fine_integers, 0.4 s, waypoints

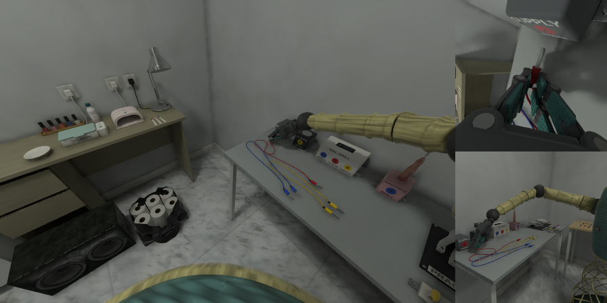R 966 21 47, 36 56 -74, -40 -63 -67, 12. Base. Camera 131 26 605, 72 24 -65, 32 -95 0
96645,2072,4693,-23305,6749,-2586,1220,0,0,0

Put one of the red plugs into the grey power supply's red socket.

97174,1794,4561,-23283,6772,-2642,0,32,0,6
